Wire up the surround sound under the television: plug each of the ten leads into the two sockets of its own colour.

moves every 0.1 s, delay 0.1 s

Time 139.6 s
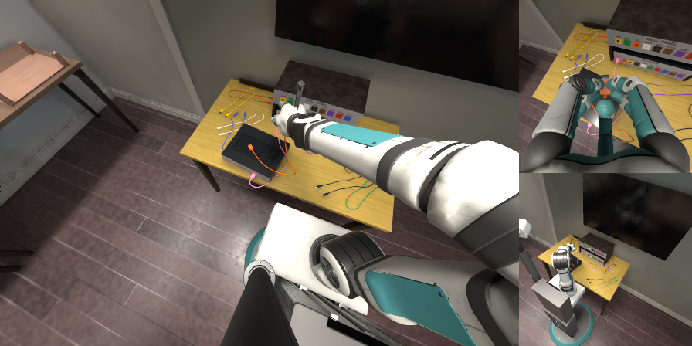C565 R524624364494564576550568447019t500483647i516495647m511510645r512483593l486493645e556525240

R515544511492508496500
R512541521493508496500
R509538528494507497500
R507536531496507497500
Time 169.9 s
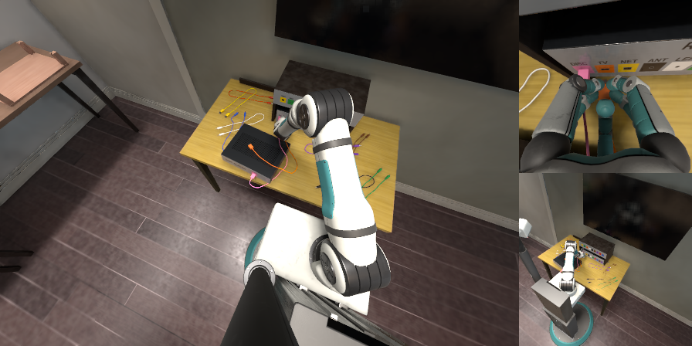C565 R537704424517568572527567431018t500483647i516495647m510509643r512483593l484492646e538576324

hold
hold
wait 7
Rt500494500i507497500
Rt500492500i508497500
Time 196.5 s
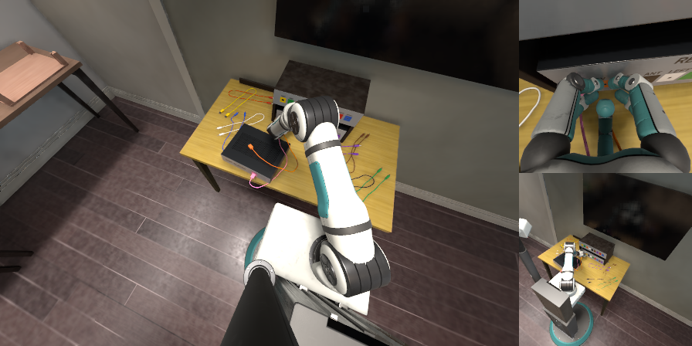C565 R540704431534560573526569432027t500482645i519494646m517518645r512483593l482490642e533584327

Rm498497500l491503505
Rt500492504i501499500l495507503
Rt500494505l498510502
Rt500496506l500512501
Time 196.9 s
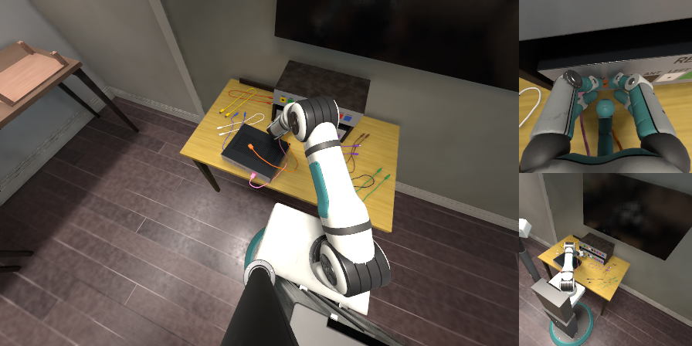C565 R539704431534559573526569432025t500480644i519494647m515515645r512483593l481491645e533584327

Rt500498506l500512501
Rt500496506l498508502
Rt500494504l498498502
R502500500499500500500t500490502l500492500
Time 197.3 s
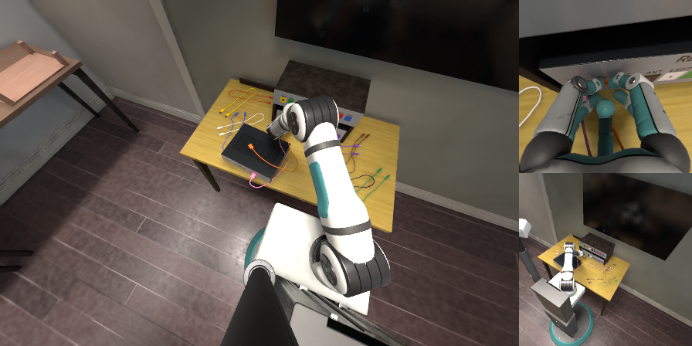C565 R539704430534559573526569432023t500484648i520493647m515515645r512483593l481502646e533584327

R501500498496498500500t500486500i499500500l501491499
R499500496492495500500t500488498l499486498
R497500495491494500500t500488498l497486499
R497500494491494500500t500495497l497486498
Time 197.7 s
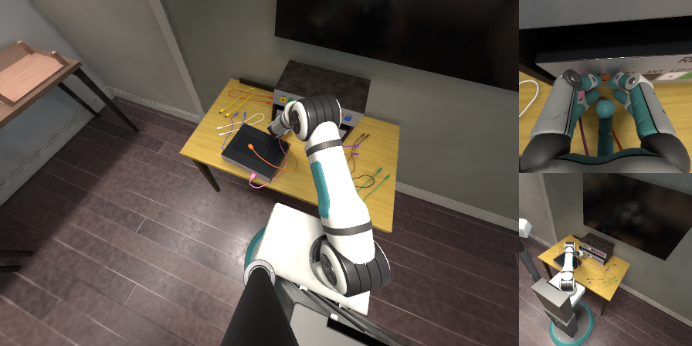C565 R538705429530566569531562428031t500472646i519493647m515515645r512483593l483489644e534582326

R498499495t500504499l496491500
Rt500508501l495499503
Rt500508502l497510503
Rl502514501
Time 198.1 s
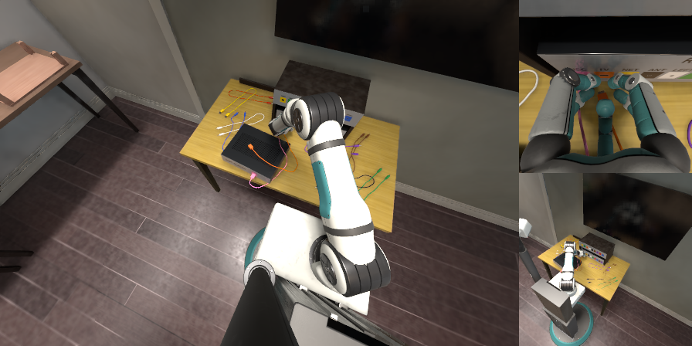C565 R538705428528569567533558426027t500477646i519493647m515515645r512483593l480486645e535580325

Rl504515500
Rm499501501l502507501
Rm498501501l499500501
Rm498501501l498496501
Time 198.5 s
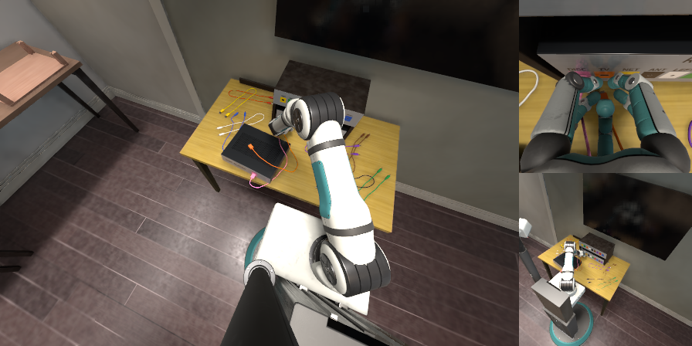C565 R538705428528569567533558426026t500479646i519493647m514516646r512483593l482497646e535580325

R501499499
R502500499m499500501l499498501
hold
hold
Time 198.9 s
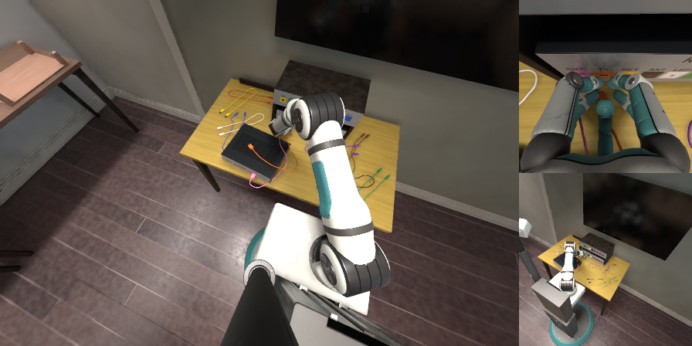C565 R538705428528569567533558426026t500479646i519493647m513516647r512483593l481494647e535581326

Rm499500500
hold
R498492495499499500500
R495480488
R490472477500495499500
R484472467500489498500
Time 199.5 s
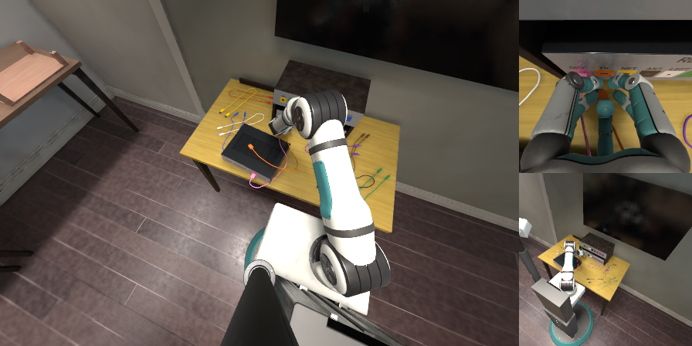C565 R536700424527570567534558426025t500479646i519493647m512516647r512483593l481494647e534572321

R480476461499484498500
R479480458499481499500
R479483458499480500500
R480484459499480501500
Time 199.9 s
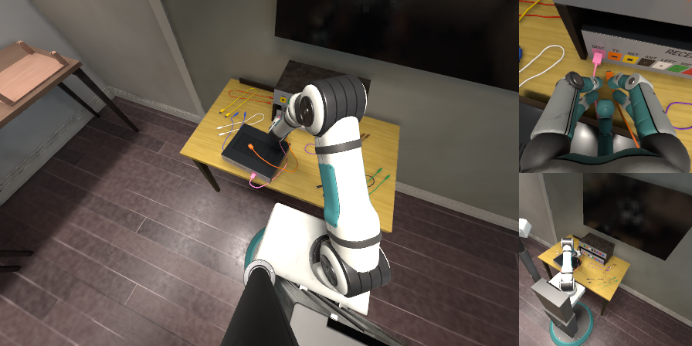C565 R527690408511570571553556436025t500479646i519493647m512516647r512483593l481494647e535557312

R480485461499479501500
R481486461499479501500
R481488461499478502500
R480489460499477502500
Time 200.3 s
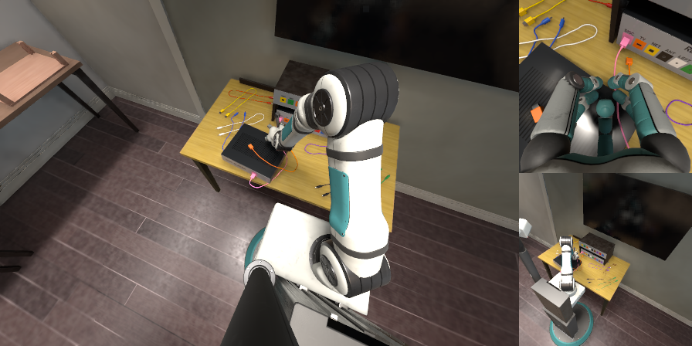C565 R518684391488570570569556455025t500479646i519493647m512516647r512483593l481494647e538547303

R480492460499476502500
R479497460500476501500
R483507467501480501500
R490518480501487501500
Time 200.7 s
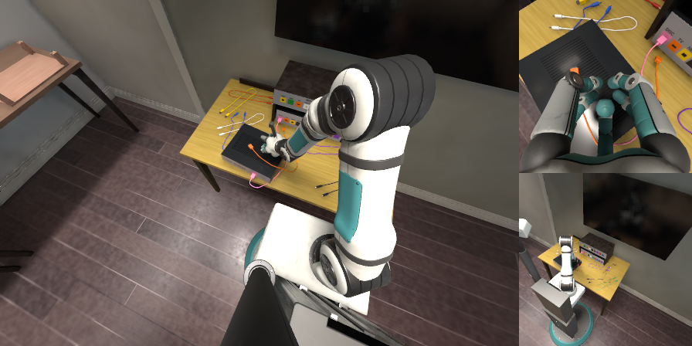C565 R508682374465570562580557481025t500479646i519493647m512516647r512483593l481494647e540544299

R496520492
R499510498
hold
hold
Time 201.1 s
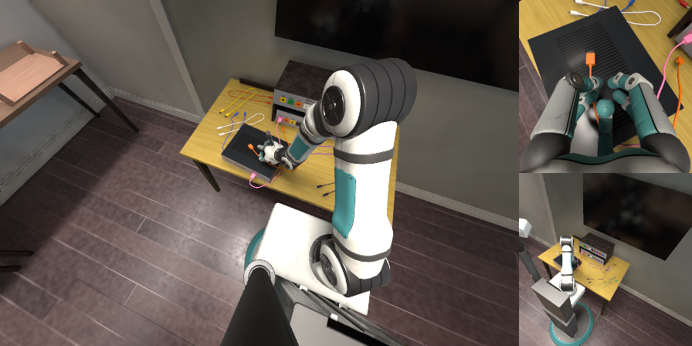C565 R506689370459570559581558487025t500479646i519493647m512516647r512483593l481494647e539547303

R501499499
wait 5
R500499499
hold
hold
hold
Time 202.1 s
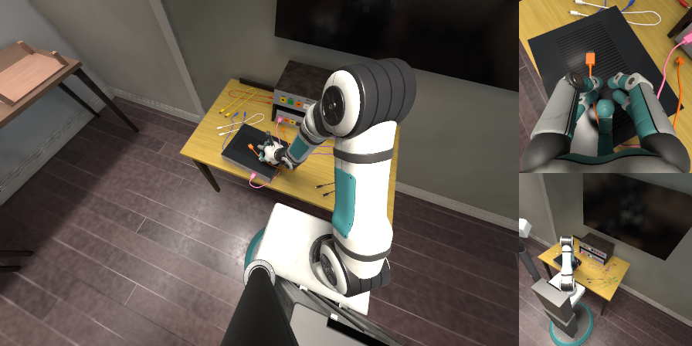C565 R506689370459570559581558487025t500479646i519493647m512516647r512483593l481494647e539548304

R485504507500499500500
R471509515
R465511517500499500500
R468510516501498501500
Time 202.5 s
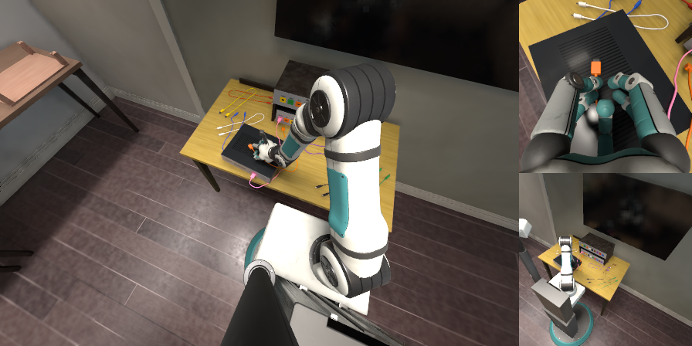C565 R496692376459570558581558488025t500479646i519493647m512516647r512483593l481494647e533552306

R481509509
R495508502
R501505499
R501502499
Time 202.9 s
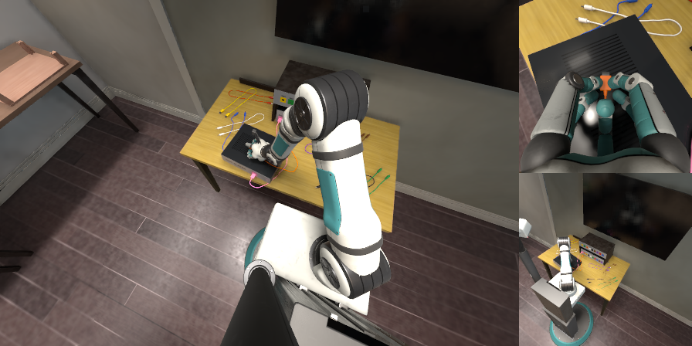C565 R491696378457569558580558490025t500479646i519493647m512516647r512483593l481494647e530557309

R501501499
hold
Rm499501500
Rl499502500
Rm498503501l498503500
Rl498504501
Rm498504501
hold
Rm495493500l508502500
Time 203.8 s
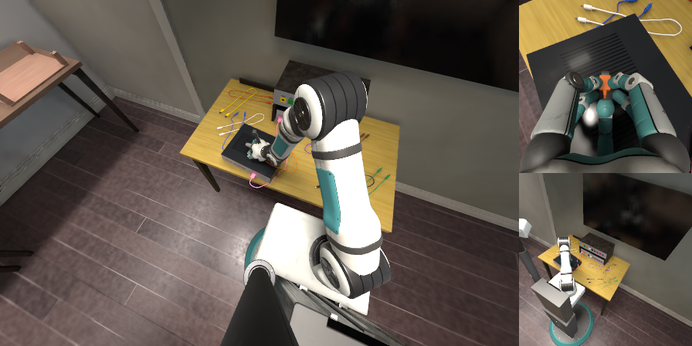C565 R491696379457569558580559490025t500479646i519493647m512516647r512483593l481494647e530557310

Rm493490496l516505491
hold
R500499499m495494496
hold
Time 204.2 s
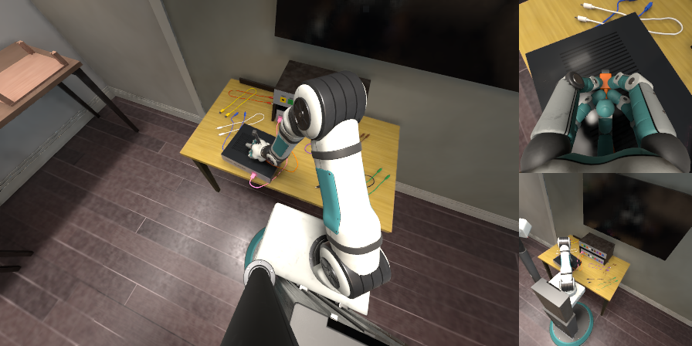C565 R491697378457569558580558490018t500479646i519493647m506508644r512483593l495498639e530557310

Rm497497498l505501497
hold
hold
hold
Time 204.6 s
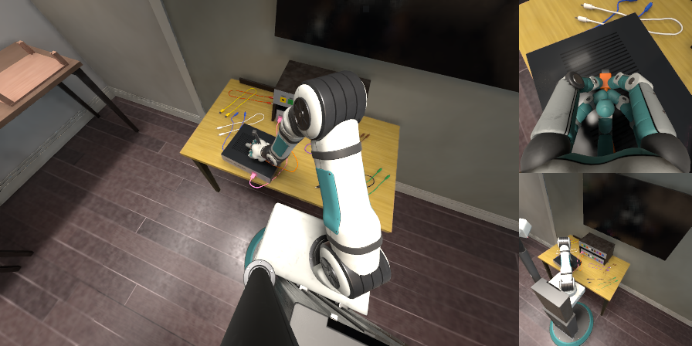C565 R491696378457569558580558490018t500479646i519493647m505507643r512483593l497498638e530557310

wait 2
Rt500498500i502500500m506509503l487497507
Rl485496508
Rl485496507
hold
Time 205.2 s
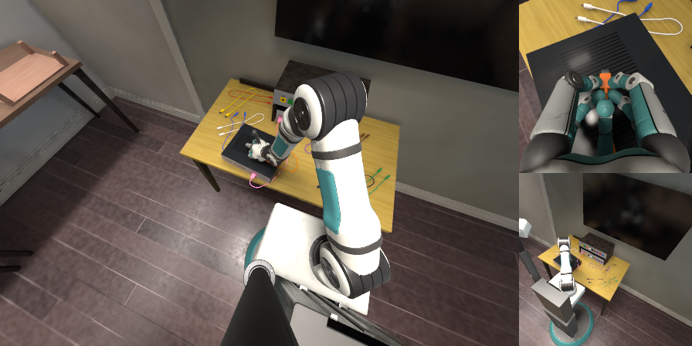C565 R491696378457569558580558490024t500478646i520493647m510513646r512483593l487495644e530557310

Rm502504501l496499502
Rm503505501
Rm504507502l498500501
Rl497500501
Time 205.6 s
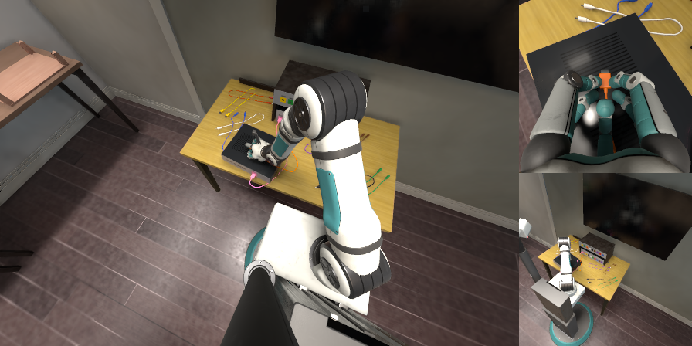C565 R491696378457569558580559490027t500477646i521493647m512516646r512483593l482494646e530557310

Rm502506503l496500501
Rm501505503l495500501
Rm499504503
Rm497503502
R501499499m496502501
R502492497m495502500l500501501
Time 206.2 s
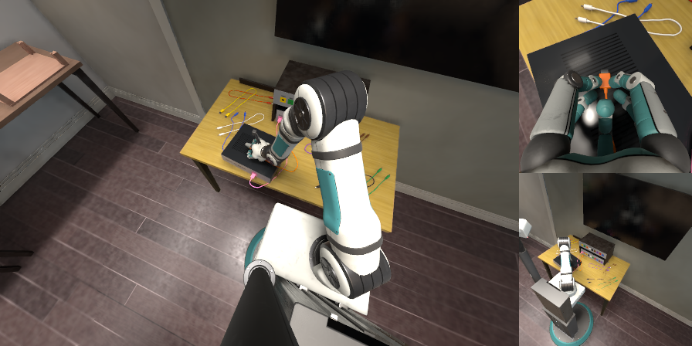C565 R491696379457569558580558490027t500477646i521493647m513517648r512483593l479493647e530557310

R504485493m495501499l502501500
R510482486m499499498
R514485480m502498499
R510491486m503498499
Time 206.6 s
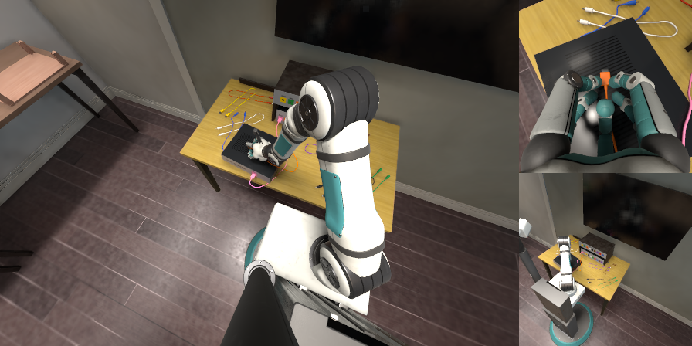C565 R494690374457569558580558489026t500477646i521493647m508518647r512483593l479494647e533550304

R504497495m503499500
hold
hold
R507495489
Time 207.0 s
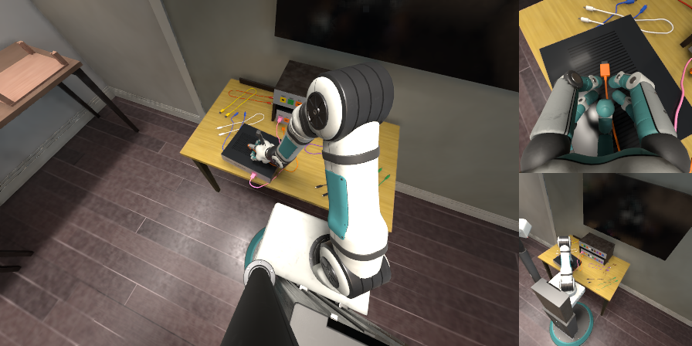C565 R495689372457569558580558489026t500477646i521493647m512516646r512483593l480494647e533550304

R513492481
R510494486
R504498495
hold
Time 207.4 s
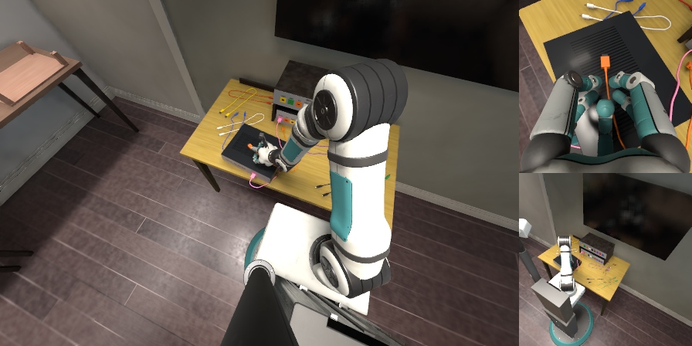C565 R499687367457569558580559490027t500477646i521493647m512516646r512483593l480494647e535547302

R500499499
hold
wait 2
Rm497495500l507501499
hold
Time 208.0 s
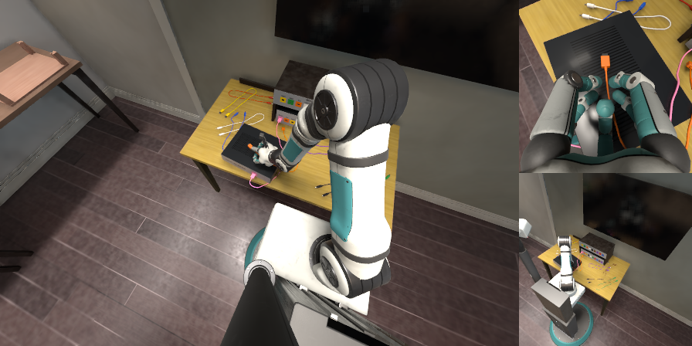C565 R499687367457569558580558490026t500477646i521493647m512516647r512483593l480494647e535547302

hold
hold
Rm499499500
hold
hold
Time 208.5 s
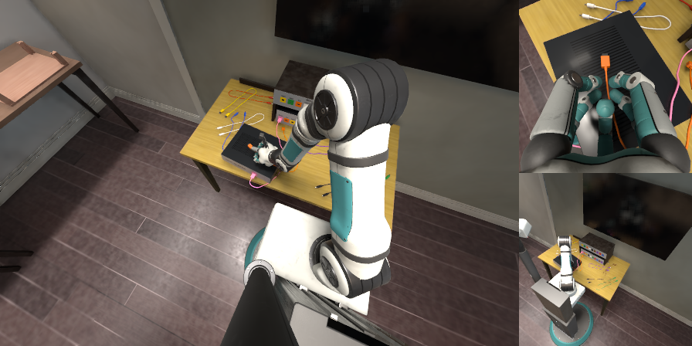C565 R499687367457569558580558490023t500478646i521493647m508511647r512483593l487495646e535547302

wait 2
R497502505500499500500
R493505511500498500500
R491506513500498500500
R491506512500498500500
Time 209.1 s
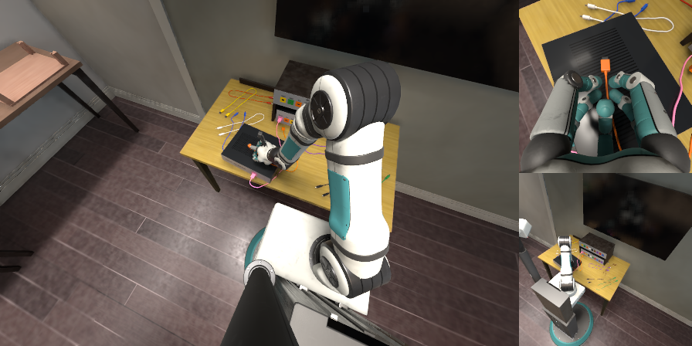C565 R496690371456569557581558491022t500478646i521493647m508511647r512483593l487495646e534550304

R491506512500498500500
R492506512500498500500
R492505512500498500500
R492506511
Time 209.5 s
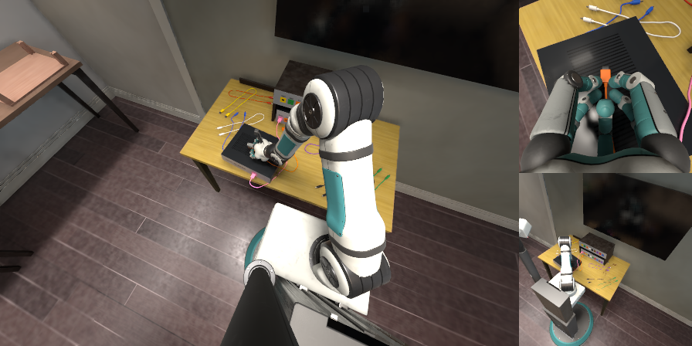C565 R492693377455570556581558493022t500478646i521493647m508511647r512483593l487495646e533554308

R495506507500499500500
R499507501
R501506499
R500505499
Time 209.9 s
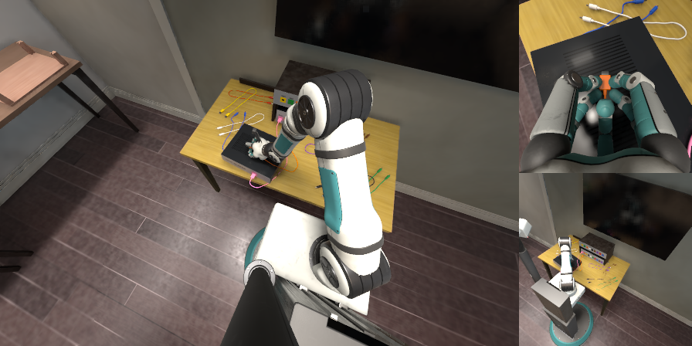C565 R491696379454570555581558494022t500478646i521493647m508511647r512483593l487495646e531557310

R500503499
hold
Rm499503501l498501502
Rm498505501l497502502
Rm497506501l496503502
Rm497507502l495504503
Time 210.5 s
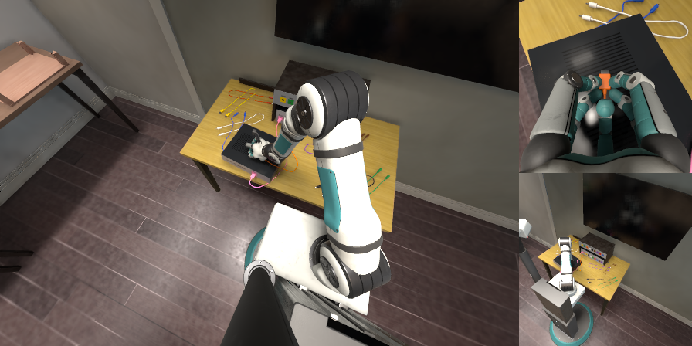C565 R490697379454569555581558494022t500478646i521493647m509511646r512483593l488495646e531558311

Rm497508502l494504503
Rm497508502l493504503
Rm497495500l504501499
Rm496493499l507501499
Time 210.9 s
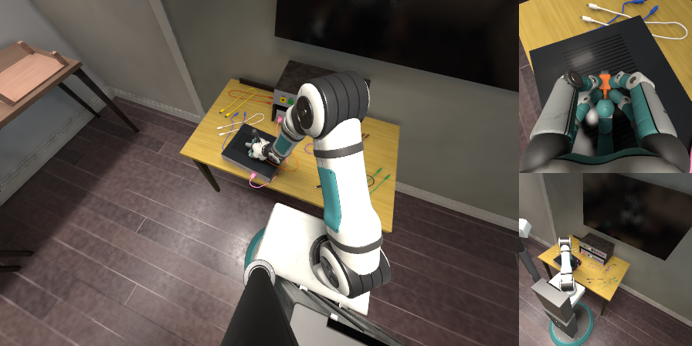C565 R490696379454569555581558494022t500478646i521493647m508512647r512483593l488497647e531557311

Rm497493499l509501498
Rm495493498l508502498
Rm495496498l505504498
Rm493499498l502505498
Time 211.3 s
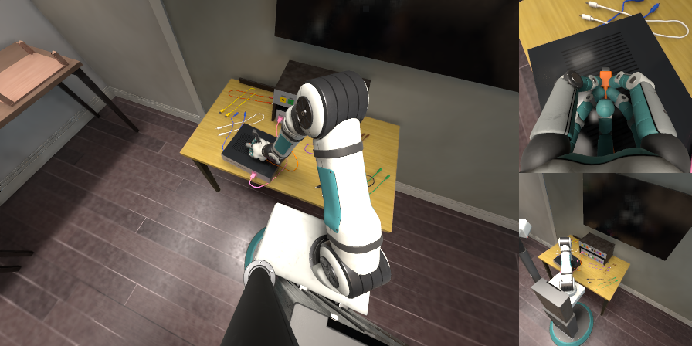C565 R490697379454570555581558494019t500478646i521493647m507505647r512483593l493495647e531558311

Rm493502497l497506498
Rm494507498l491506500
Rm496510500l489506501
Rm497510499l490506500
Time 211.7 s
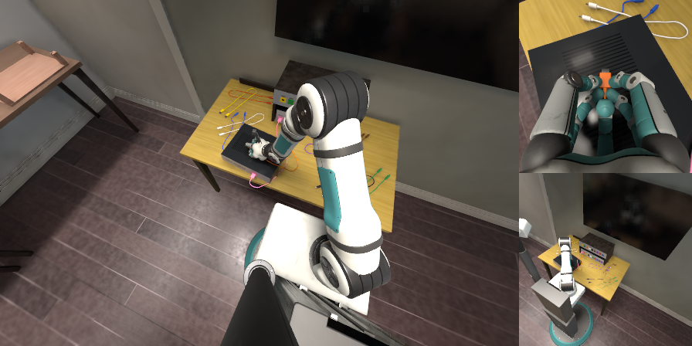C565 R490697379454569555581558494019t500478646i521493647m504509646r512483593l490498646e531558311

Rm499509501l492505501
hold
hold
hold
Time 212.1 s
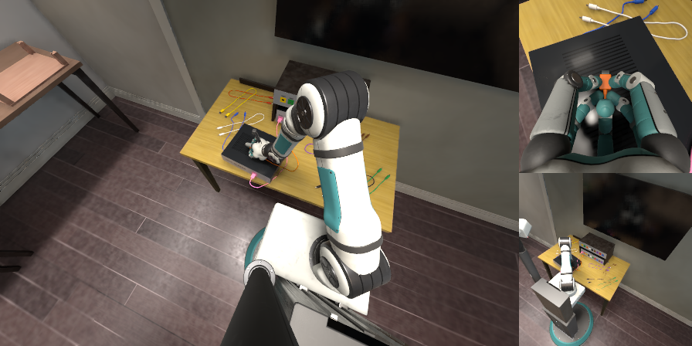C565 R490696380454569555581558494021t500478646i521493647m503511644r512483593l488499645e531558311

hold
R501503498
hold
hold
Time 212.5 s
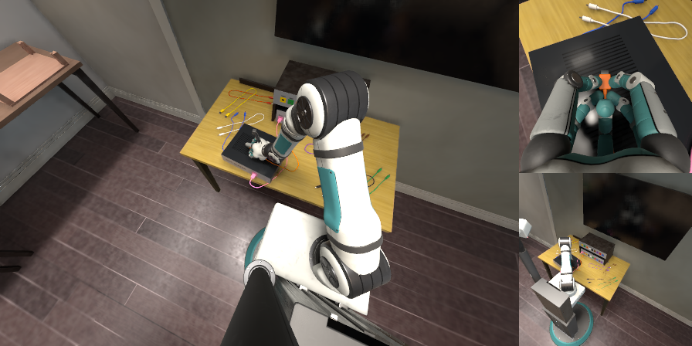C565 R490696380454569555581558494021t500478646i521493647m503511644r512483593l488499645e531558311

R501503498
hold
hold
Rm499492499l507499499
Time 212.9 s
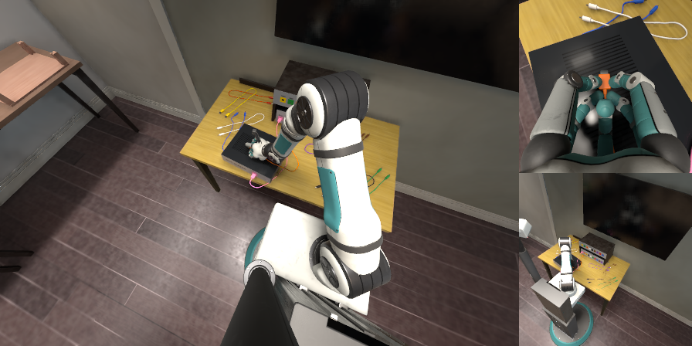C565 R490696380454569555581558494021t500478646i521493647m503511644r512483593l488499645e531558311

Rm495484489l516502489
Rm494485489
Rm494490491l511505491
Rm493494494l507506494
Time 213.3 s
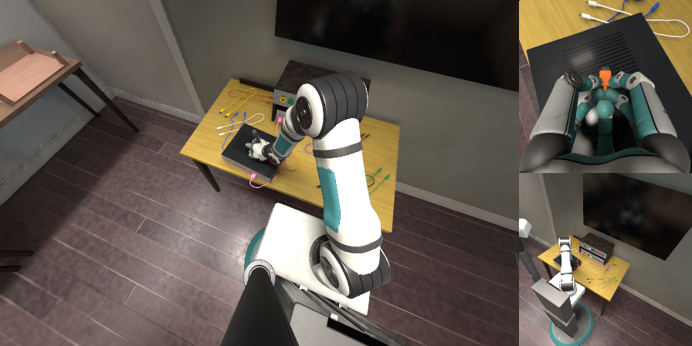C565 R490697379454570555581558494017t500478646i521493647m506503641r512483593l495495642e531558311

Rm493493494l507506495
Rm494492493
hold
hold
hold
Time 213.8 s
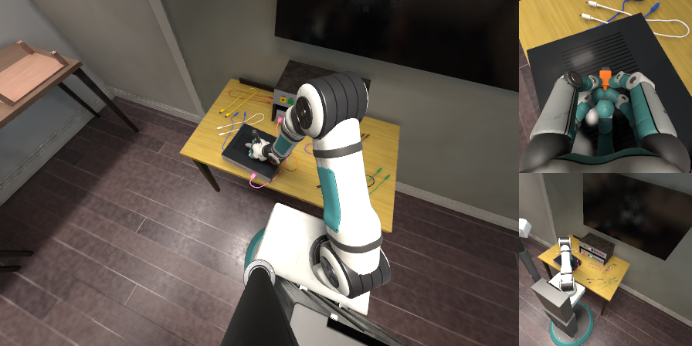C565 R490697379454570555581558494017t500478646i521493647m506503642r512483593l495495642e531558311

hold
hold
hold
hold
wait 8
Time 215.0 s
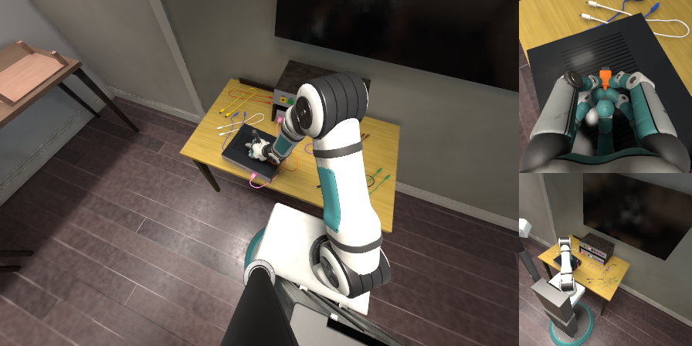C565 R490697379454570555581558494017t500478646i521493647m506503642r512483593l495495642e531558311

hold
hold
hold
hold
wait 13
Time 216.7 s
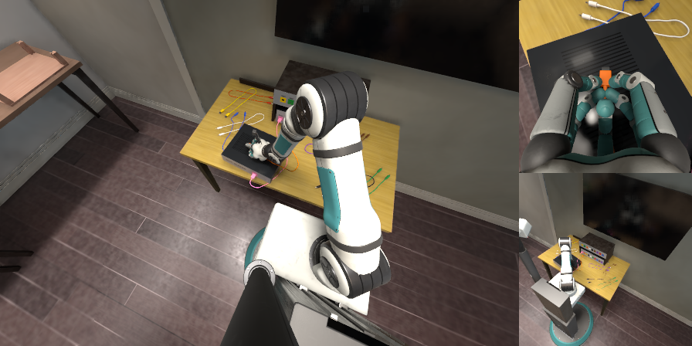C565 R490697379454570555581558494017t500478646i521493647m506503642r512483593l495495642e531558311

hold
hold
hold
hold
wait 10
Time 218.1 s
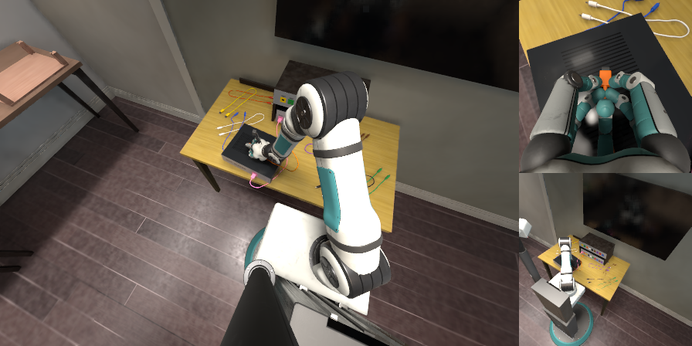C565 R490697379454570555581558494017t500478646i521493647m506503642r512483593l495495642e531558311

hold
hold
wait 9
Rm488490489l513508489
Rl513509488
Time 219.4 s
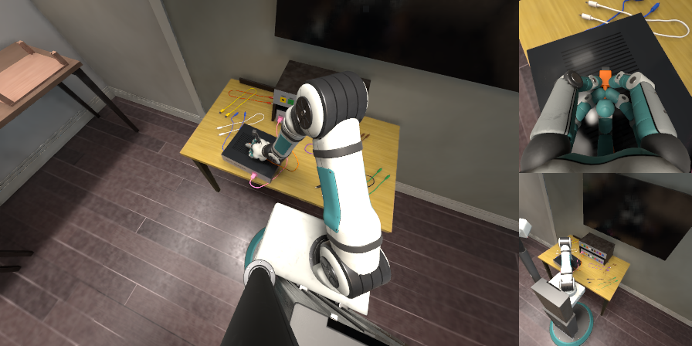C565 R490697379454570555581558494017t500478646i521493647m506503641r512483593l495495642e531558311

Rl513509489
Rm488491489
Rl512508490
hold
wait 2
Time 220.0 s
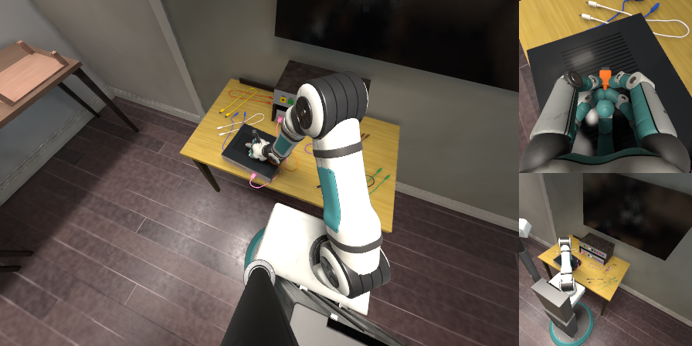C565 R490697379454570555581558494017t500478646i521493647m505502641r512483593l495496641e531558311

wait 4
R501495498
R501491498
R501489499
R500489499
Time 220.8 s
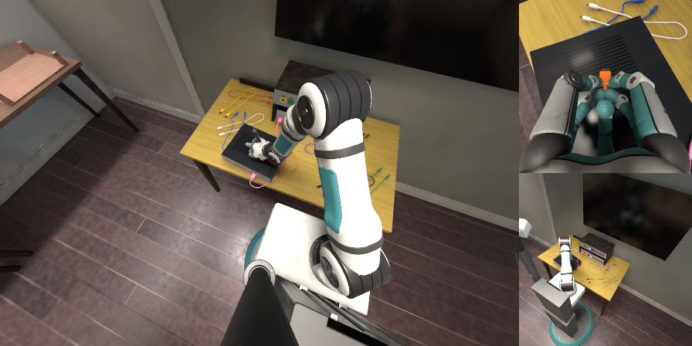C565 R491695379454570555581558494017t500478646i521493647m505503641r512483593l495496641e532556310

R500489499
R500490499
R501494499
hold
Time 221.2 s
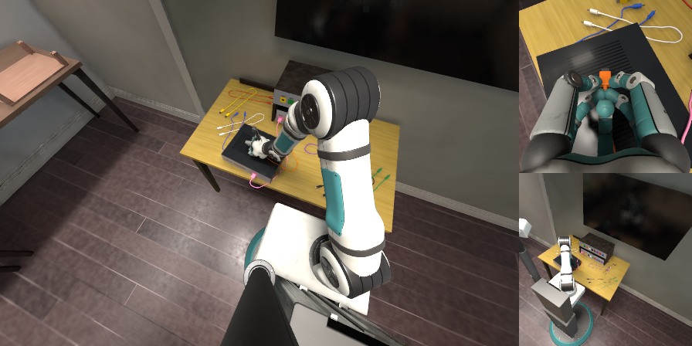C565 R491691379454570555581558494017t500478646i521493647m505503641r512483593l495496641e532553308

hold
hold
hold
hold
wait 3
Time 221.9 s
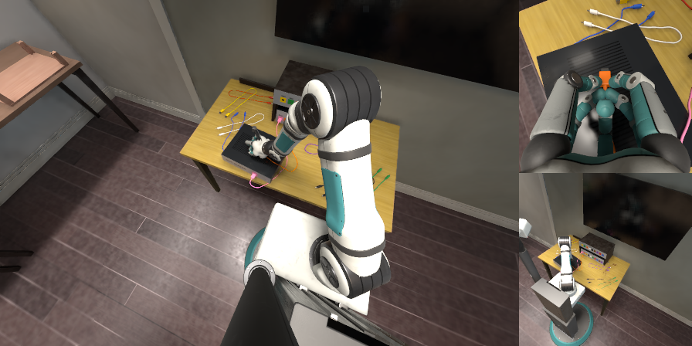C565 R491691379454570555581558494017t500478646i521493647m505503641r512483593l496496641e532553307

hold
hold
hold
hold
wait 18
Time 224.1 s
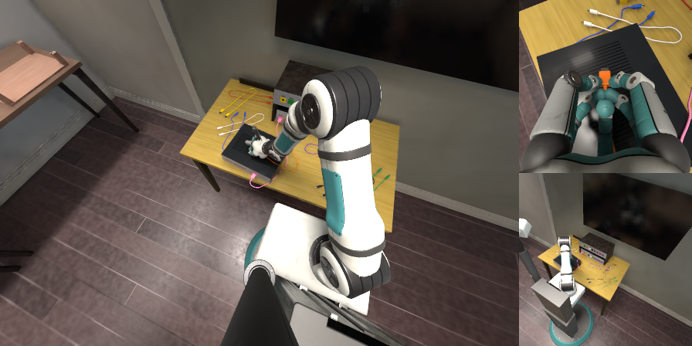C565 R491691379454570555581558494017t500478646i521493647m505503641r512483593l496496641e532553307

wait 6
R500503499
R500508499
R501511499
R501510498
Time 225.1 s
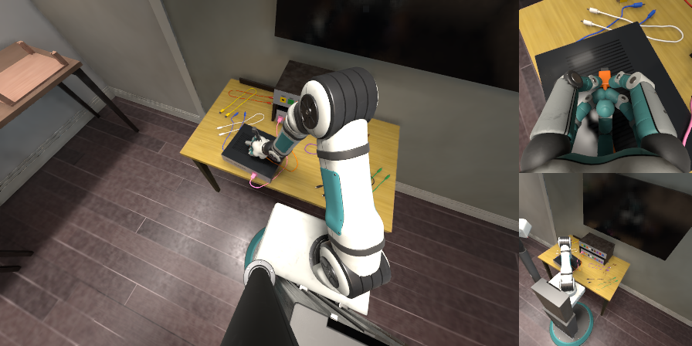C565 R490694379454570555581558494017t500478646i521493647m505503641r512483593l496496641e532556310

R501505498
hold
hold
hold
hold
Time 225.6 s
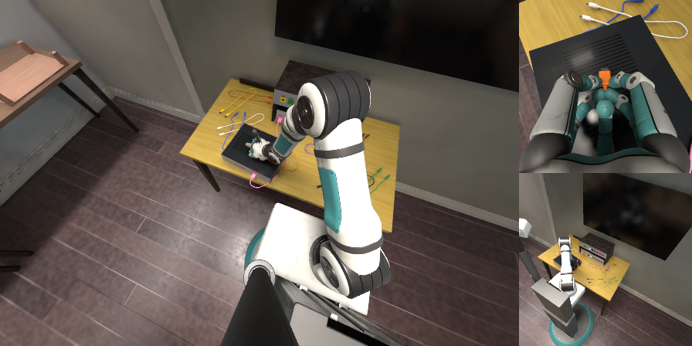C565 R491696379454570555581558494017t500478646i521493647m505503641r512483593l496496641e532557310

hold
R500499499
Rm505506500l492498500
hold
Rm505506500
Rm505508501l491497501
